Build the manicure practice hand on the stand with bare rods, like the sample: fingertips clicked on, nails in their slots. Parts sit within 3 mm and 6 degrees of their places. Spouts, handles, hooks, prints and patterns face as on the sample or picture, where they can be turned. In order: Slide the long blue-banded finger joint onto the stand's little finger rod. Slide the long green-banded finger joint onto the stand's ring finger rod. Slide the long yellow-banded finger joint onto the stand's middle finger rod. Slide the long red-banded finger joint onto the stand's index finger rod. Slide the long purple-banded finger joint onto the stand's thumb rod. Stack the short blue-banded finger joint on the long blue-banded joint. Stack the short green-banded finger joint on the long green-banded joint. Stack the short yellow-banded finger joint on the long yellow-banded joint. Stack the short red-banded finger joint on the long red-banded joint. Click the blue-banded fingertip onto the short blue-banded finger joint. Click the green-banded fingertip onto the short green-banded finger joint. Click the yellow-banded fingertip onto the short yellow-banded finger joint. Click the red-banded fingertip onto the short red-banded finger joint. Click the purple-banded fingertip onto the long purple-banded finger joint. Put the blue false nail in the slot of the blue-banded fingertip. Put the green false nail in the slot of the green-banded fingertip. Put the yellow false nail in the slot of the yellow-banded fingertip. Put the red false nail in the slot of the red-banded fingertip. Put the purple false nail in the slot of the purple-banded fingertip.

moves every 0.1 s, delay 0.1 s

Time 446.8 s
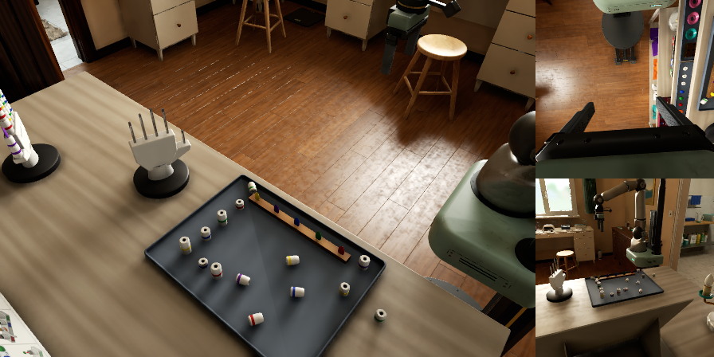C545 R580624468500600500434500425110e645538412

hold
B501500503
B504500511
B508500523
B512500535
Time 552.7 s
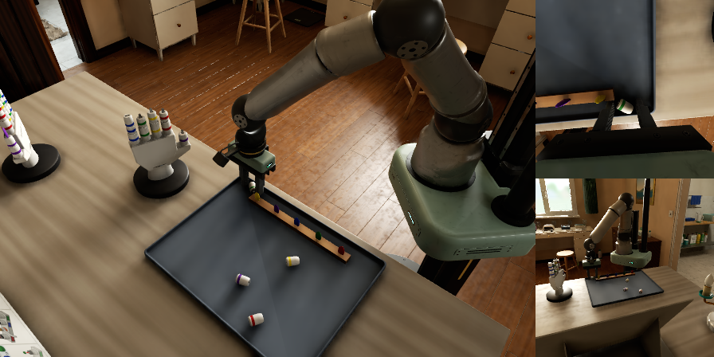C545 R492686423500600500426500567038e551566393

hold
R500500500500500500462
hold
hold
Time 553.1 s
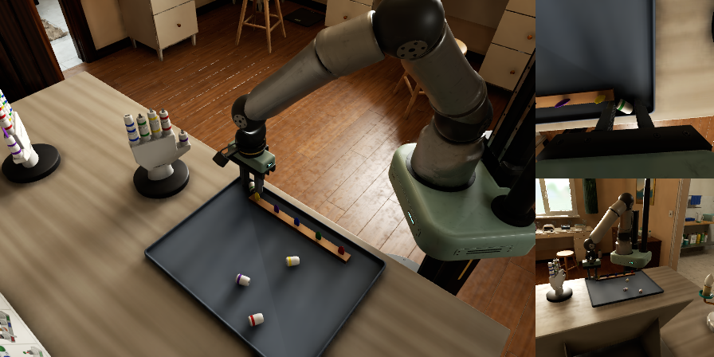C545 R492685423500600500426500567030e551566393

hold
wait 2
R500495499500499500500
R500486499500497500500
R499482497500491500500
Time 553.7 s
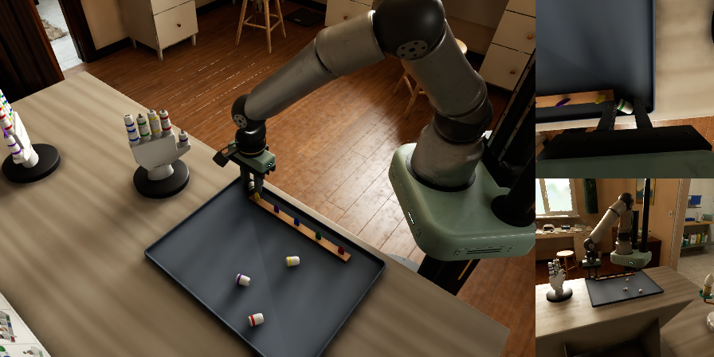C545 R492683423500600500425500566030e553564394

R497483494500480500500
R495487492500472500500
R495490491500469500500
R495493491500469500500
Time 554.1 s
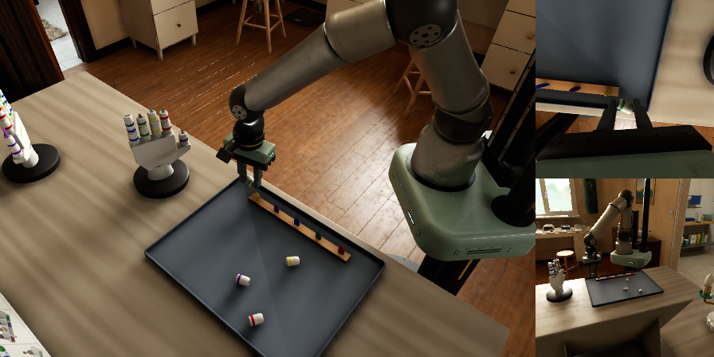C545 R490677420500600500408500539030e556560397

R495494490500468500500
R496495490500468500500
R498497489500468500500
R498499489500468500500
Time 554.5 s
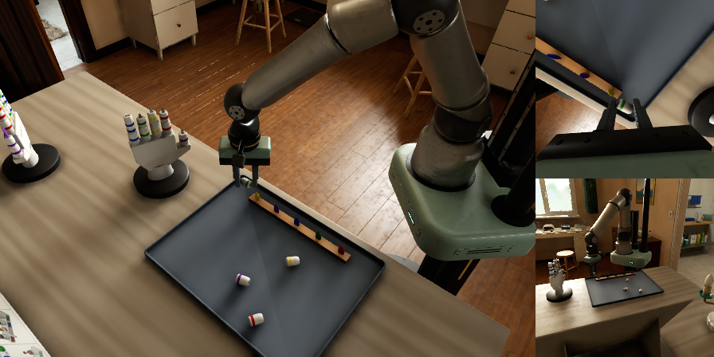C545 R488675416500600500400500490030e557558400

R498500488500468500500
R499502487500469500500
R500504486500469500500
R501505486500468499500
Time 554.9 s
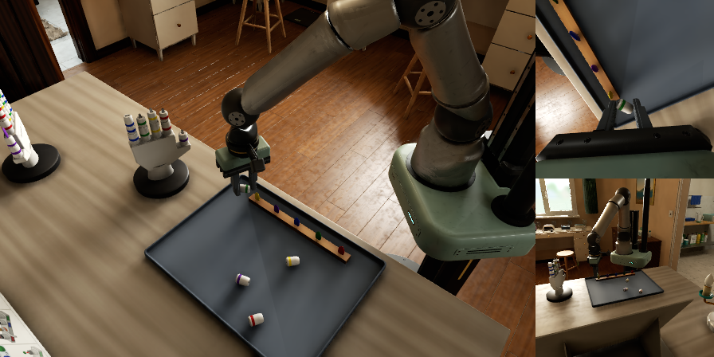C545 R488675410500600500417500445030e556558403

R501506486500468499500e498502501
R501506486499468500500e498502501
R501506486499468500500
R501509488500472500500
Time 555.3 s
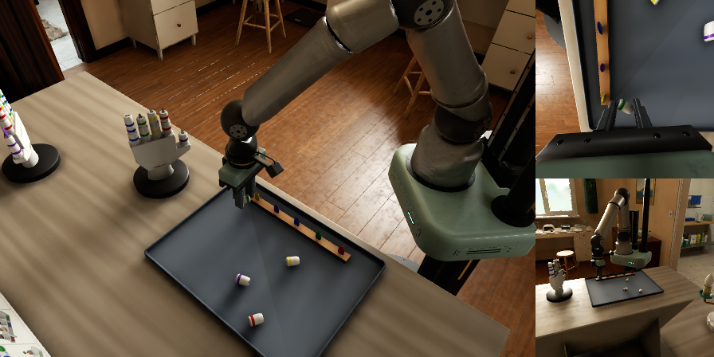C545 R488678403500600500459500409030e555559404

R500516490500479500500
R500518494500488500500
R500515498500495500500
R500509500
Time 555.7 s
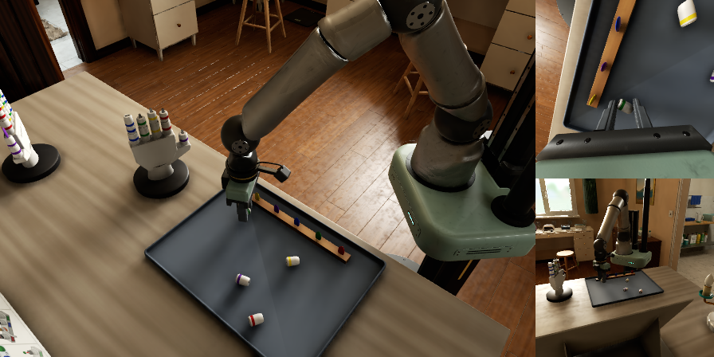C545 R488685401500600500479500402030e551562403

hold
hold
R500501500500500500510
R500501500500500500508
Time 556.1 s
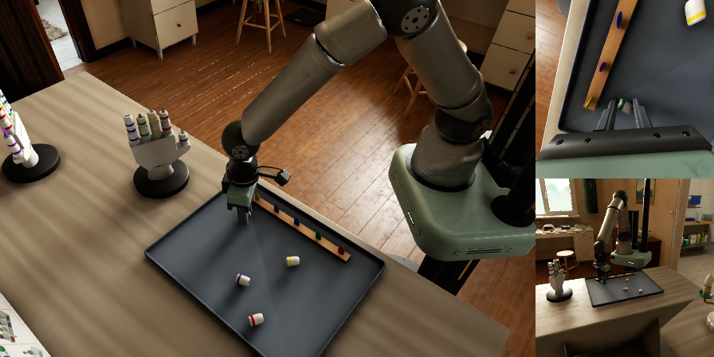C545 R488685401500600500480500402031e551562403

hold
hold
hold
hold
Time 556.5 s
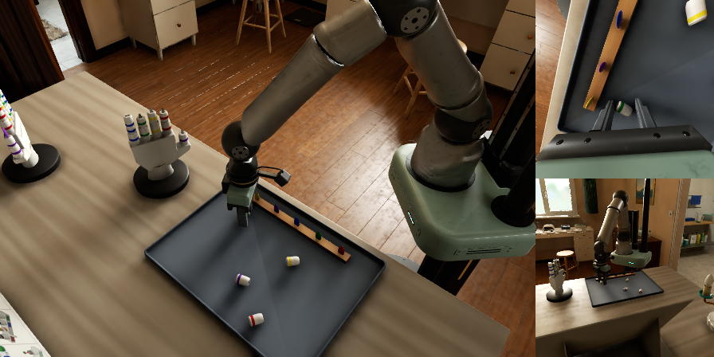C545 R488686401500600500480500402038e551562403

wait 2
R500498500
R500490500500501501500
R500481500500503501500
R499478500501513504500
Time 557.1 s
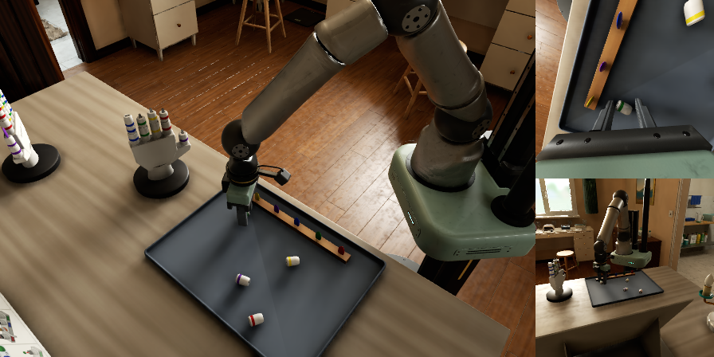C545 R488683401499600500478500402038e554560404

R497480500503523508500
R497486500505528509500
R496493501506530509500
R496498501507531509500
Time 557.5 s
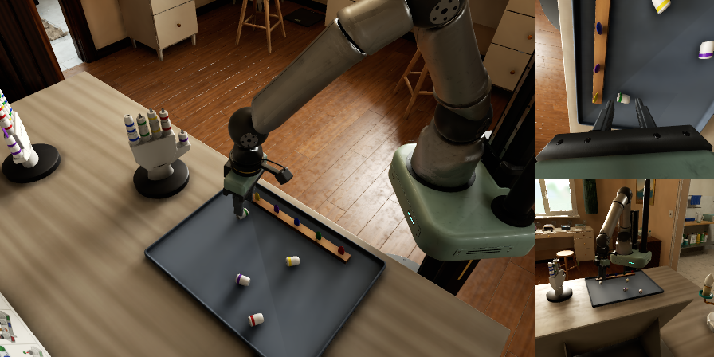C545 R487675401490599507446500416038e561557396

R497499501508531509500
R498498502508530508500
R499498502509530506500
R500498502510531505500
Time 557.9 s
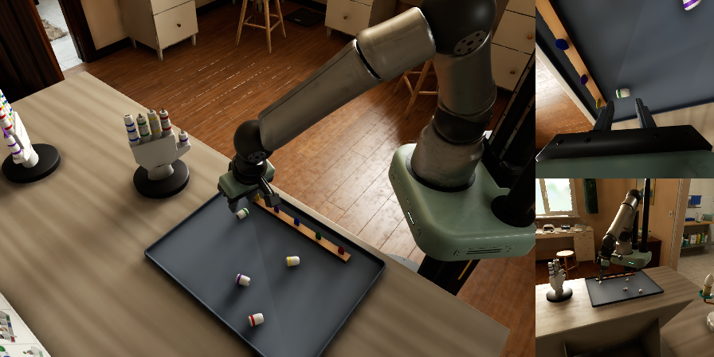C545 R486674402485596525414500449038e566564380

R500499501511530504500
R500498502511530503500
R501498502511531502500
R502498502511530500500
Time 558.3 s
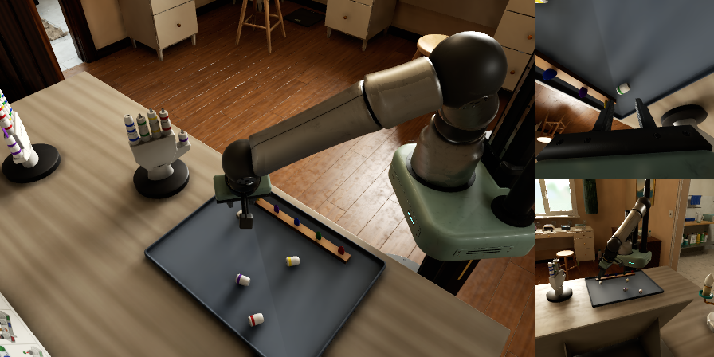C545 R486673402500588547400500500038e565577366

R503498501511530498500
R503498500511530497500
R504498500510530496500
R504498499510530495500
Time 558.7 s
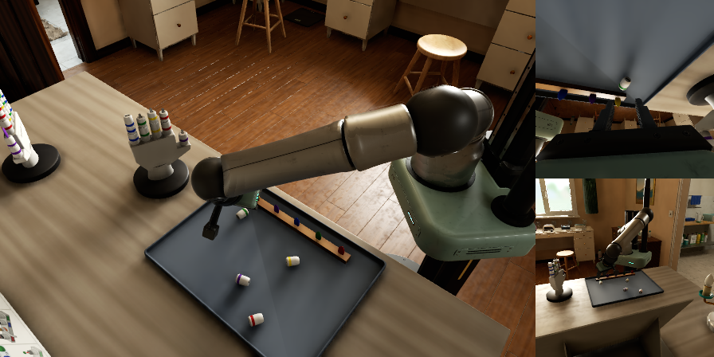C545 R487672402524580555408500539038e555592362

R504498498509528495500
R503499498506521495500
R502498499503514496500
R501499500501507498500
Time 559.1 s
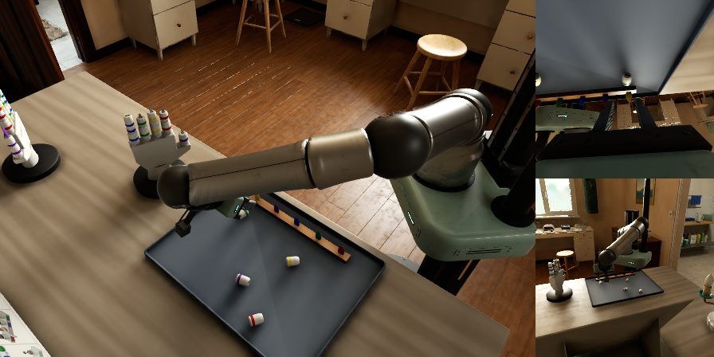C545 R489671402549572550429500570038e545602366

hold
hold
hold
hold
R499501500498496503505
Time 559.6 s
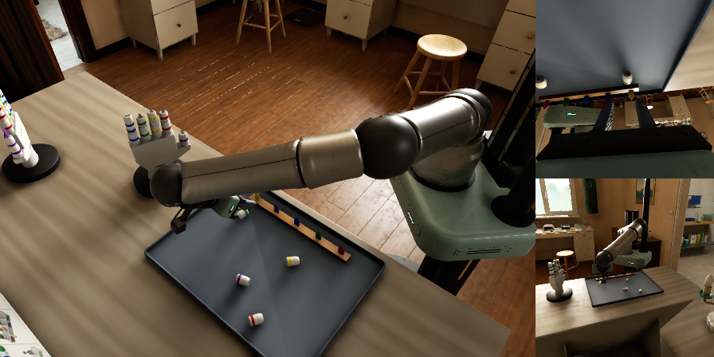C545 R489671402551571548431500573038e544602366

R498501501494491506500e514487493
R496501502490484508500
R494502502486479510500
R494502501483477510500
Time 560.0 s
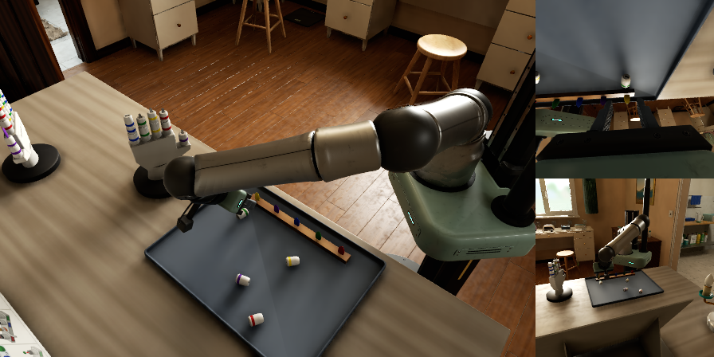C545 R487672402532583546417501556043e552592364

R495502501482477509500
R495502500482477508500
R496501499481477507500
R497500499480477504500
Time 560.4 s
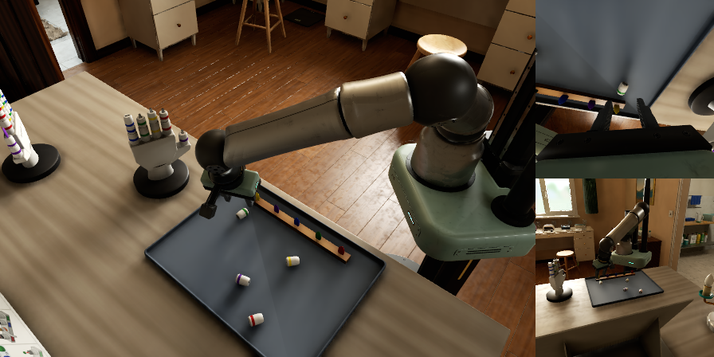C545 R485673402507596528403500523043e560574372

R497500499480477502500
R498501498480477501500
R499500498479476499500
R500499499480476496500
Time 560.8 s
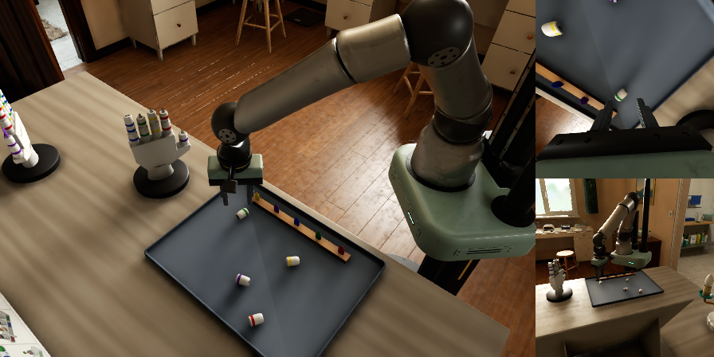C545 R484673402500600498401500487043e557563391

R501499499480477495500
R502499498480477493500
R503498500481476491500
R503498500483477490500
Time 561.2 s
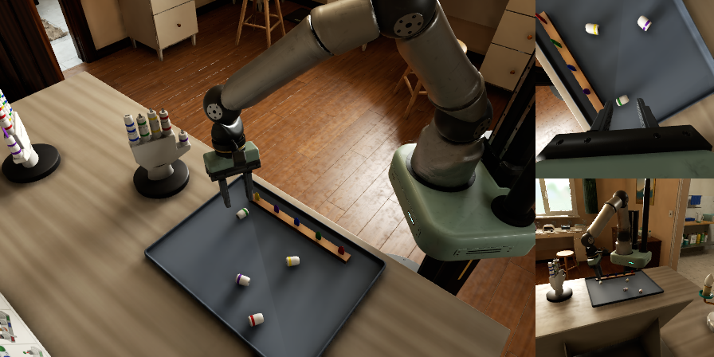C545 R485672401519593469414500449043e548564406

R503498501485479490500e474519514
R503499501489484491500
R502500501493490494500
R501499501496495497500
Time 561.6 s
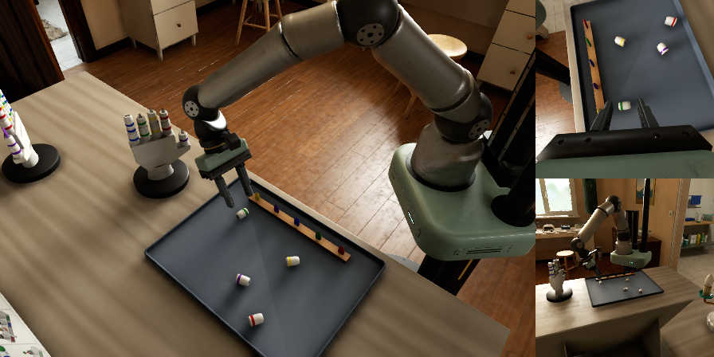C545 R486672402536585461427500432043e539571411

hold
hold
hold
hold
R501508500
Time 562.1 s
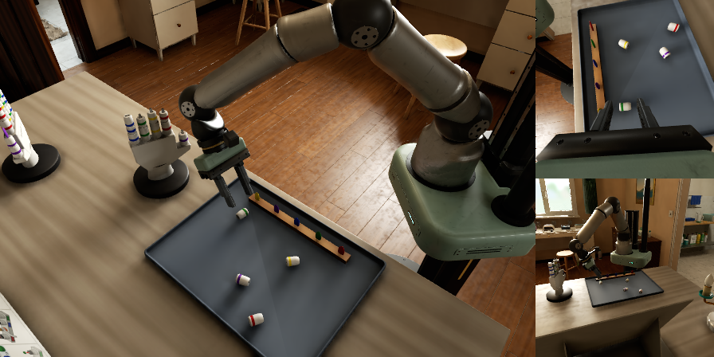C545 R486672402536585461427500431043e538571411

R501516500501499500500
R500523500
R500526500
R500523501
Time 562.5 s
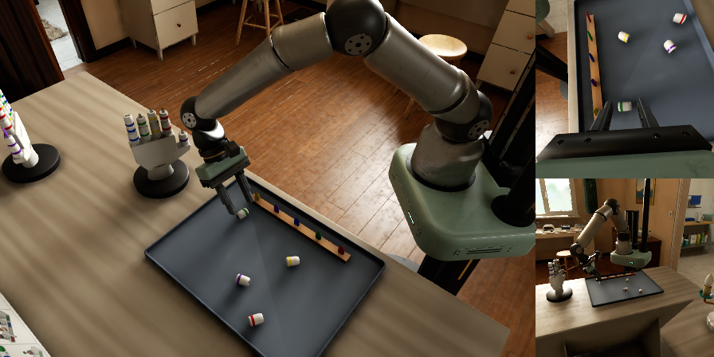C545 R486682402537585462428500431043e535576411

R500515501
R500507500
hold
hold
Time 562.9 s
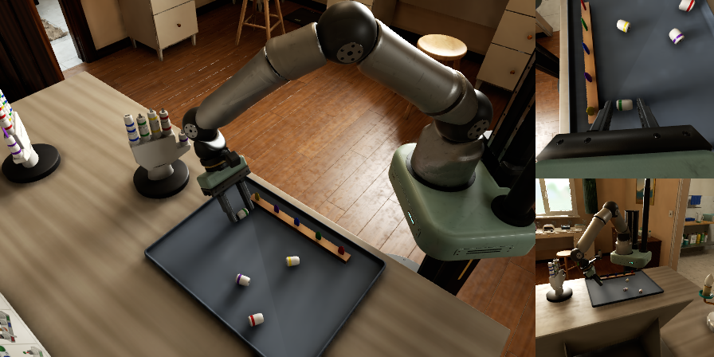C545 R486685402537585462428500431043e533578411

hold
R500500500500500500460
R500500500500500500460
R500500500500500500466
hold
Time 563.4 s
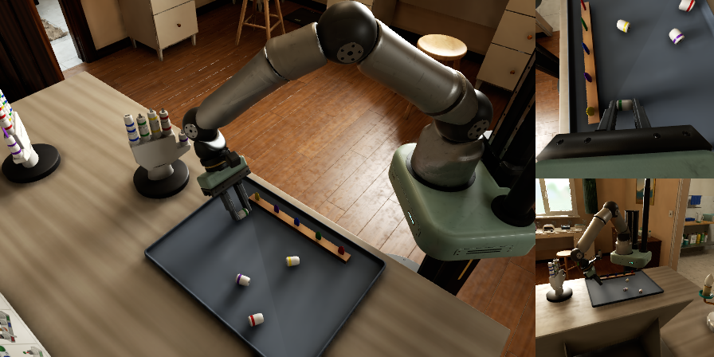C545 R486685402537585462428500431026e533578411

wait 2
R500495500500499501500
R500487500501498502500
R499484501506495506500
R496489501512490513500
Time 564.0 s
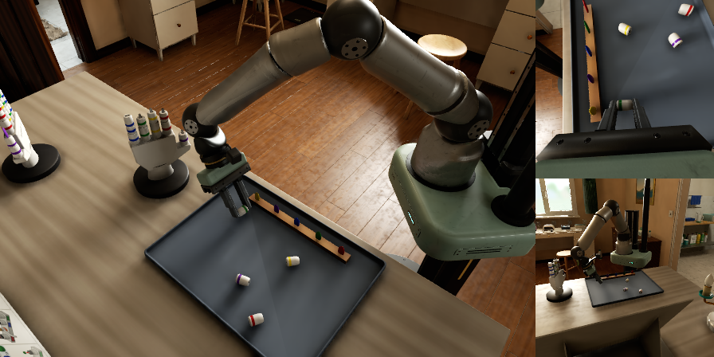C545 R486680402533590470432500427026e537574409

R494494501515486519500
R493498502516484521500
R492500502515484523500
R491500500514484524500
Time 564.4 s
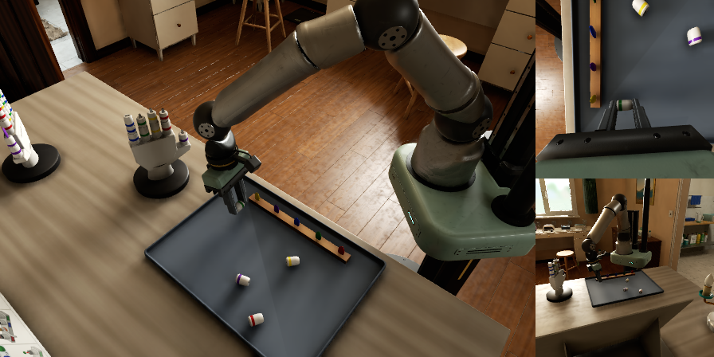C545 R483680403510599494449499414026e548565400

R491498500512484524500
R491498499510484525500
R493503499508487522500
R495511499505491515500
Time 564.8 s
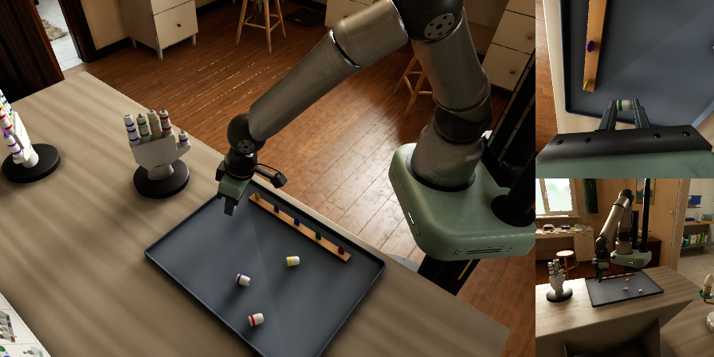C545 R480680402474596508470500405026e559559395

R496516499503495509500
R498514500
R500508499
R500503500
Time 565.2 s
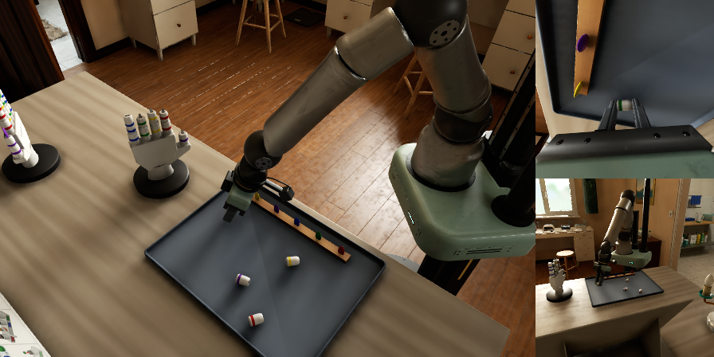C545 R479685402466594509475500403026e557561393

hold
hold
R500500500500500500510
hold
hold
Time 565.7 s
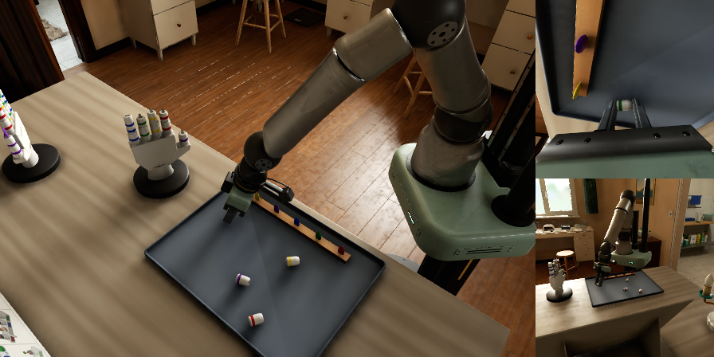C545 R479685402466594509475500403036e557561393

hold
hold
hold
hold
